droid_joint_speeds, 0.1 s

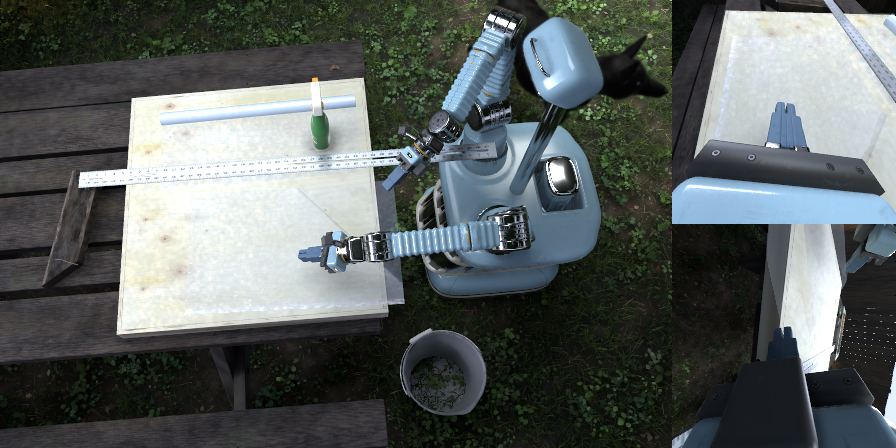R joints -108 8 -57 121 -61 23 -26, 418 102 833, 73 46 -51, 43 28 86, 2. L joints 12 10 11 84 -2 29 151, 662 306 881, 84 -17 -51, -24 -97 -8, 2. Torso joints 237. Camera 550 877 2429, 1 -39 -92, -100 8 -5

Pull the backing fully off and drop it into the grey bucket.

[-0.13, -0.11, 0.03, 0.06, -0.11, 0.19, 0.14, 0.95, 0.00, 0.33, -0.07, -0.43, -0.16, -0.12, -0.21, 0.96, 0.000]
